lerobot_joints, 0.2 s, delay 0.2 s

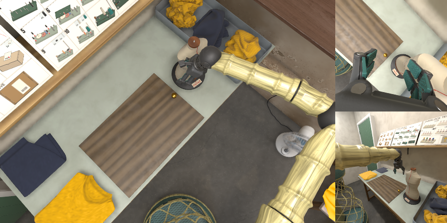R joints 95 65 77 102 96 60 -15, 782 -363 325, 25 29 -92, 76 -65 1, 79. Torso joints 823. Base. Camera 375 -90 1452, 24 -11 -97, -43 -90 -1
{"j1.pos": 95.5, "j2.pos": 65.3, "j3.pos": 77.1, "j4.pos": 101.9, "j5.pos": 96.0, "j6.pos": 59.8, "j7.pos": -15.4, "grip.pos": 71, "t1.pos": 823.1, "forward.pos": 0.0, "left.pos": 0.0, "turn_left.pos": 0.0}

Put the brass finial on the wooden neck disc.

{"j1.pos": 90.5, "j2.pos": 57.3, "j3.pos": 71.4, "j4.pos": 99.8, "j5.pos": 82.5, "j6.pos": 60.0, "j7.pos": 19.0, "grip.pos": 71, "t1.pos": 825.1, "forward.pos": 0.0, "left.pos": 0.0, "turn_left.pos": 0.0}
